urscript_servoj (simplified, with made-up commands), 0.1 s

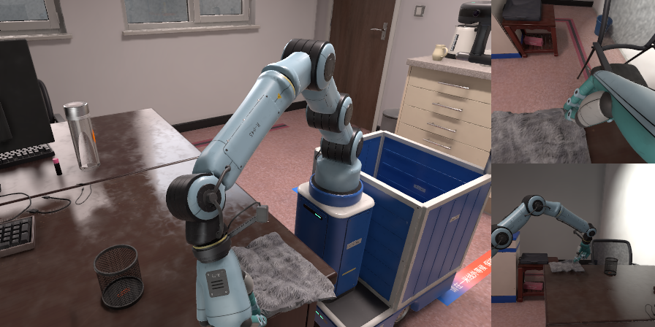R joints -26 46 -7 77 -153 -62 141, 881 420 25, -46 -12 -88, 44 83 -34, 0, tips 18 47 148, 29 59 149, 9 58 150, -12 51 67, -26 49 61. Camera 1109 771 558, -46 -77 -45, -86 51 0
servoj([-0.4507, 0.8082, -0.1278, 1.3357, -2.6655, -1.0794, 2.4654])
rq_move(255)
set_thumb([0.018, 0.047, 0.148])
set_index([0.029, 0.059, 0.149])
set_middle([0.009, 0.058, 0.150])
set_ring([-0.012, 0.051, 0.067])
set_little([-0.026, 0.049, 0.061])

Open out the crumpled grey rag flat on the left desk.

servoj([-0.4502, 0.8074, -0.1273, 1.3370, -2.6639, -1.0761, 2.4645])
set_thumb([0.019, 0.063, 0.142])
set_index([0.026, 0.052, 0.146])
set_middle([0.007, 0.051, 0.146])
set_ring([-0.013, 0.051, 0.066])
set_little([-0.026, 0.049, 0.062])
